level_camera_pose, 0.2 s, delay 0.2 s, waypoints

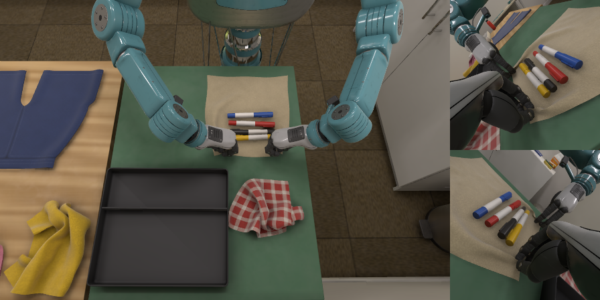R -3 685 281, 2 100 0, 100 -2 0, 0, tips 15 45 121, 22 55 125, 4 54 123. L 159 684 282, -2 100 0, 100 2 0, 0, tips 17 -45 121, 22 -57 125, 4 -53 123. Base. Camera 699, 1 93 38, 100 -1 0
R499671320502600500600498500000t500500500i500500500m500500500 L540671320498600500600502500000t500500500i500500500m500500500 B500500500

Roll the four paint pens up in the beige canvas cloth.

R499670321502600498600498500000t502513495i498487494m501495498 L540670321t500487495i498515494m500502499
